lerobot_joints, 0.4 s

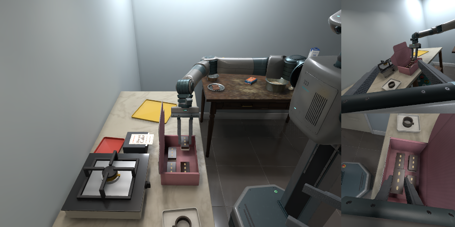R joints 83 33 -85 96 -85 66 -24, 642 -40 96, 5 47 -88, 100 -10 0, 38. L joints -7 38 55 125 -64 79 -41, 424 420 279, 66 -75 -7, -75 -65 -13, 128. Torso joints 707. Base. Camera 754 683 740, -5 -83 -55, -100 7 -1
{"right_j1.pos": 82.8, "right_j2.pos": 33.2, "right_j3.pos": -84.8, "right_j4.pos": 96.2, "right_j5.pos": -84.9, "right_j6.pos": 65.8, "right_j7.pos": -23.9, "right_grip.pos": 29, "left_j1.pos": -6.5, "left_j2.pos": 37.8, "left_j3.pos": 55.2, "left_j4.pos": 125.2, "left_j5.pos": -63.6, "left_j6.pos": 79.5, "left_j7.pos": -40.9, "left_grip.pos": 100, "t1.pos": 707.3, "forward.pos": 0.0, "left.pos": 0.0, "turn_left.pos": 0.0}

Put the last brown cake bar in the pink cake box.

{"right_j1.pos": 76.9, "right_j2.pos": 32.7, "right_j3.pos": -86.6, "right_j4.pos": 94.2, "right_j5.pos": -89.1, "right_j6.pos": 61.3, "right_j7.pos": -26.4, "right_grip.pos": 29, "left_j1.pos": -6.5, "left_j2.pos": 37.7, "left_j3.pos": 55.2, "left_j4.pos": 125.2, "left_j5.pos": -63.5, "left_j6.pos": 79.5, "left_j7.pos": -40.9, "left_grip.pos": 100, "t1.pos": 707.4, "forward.pos": 0.0, "left.pos": 0.0, "turn_left.pos": 0.0}
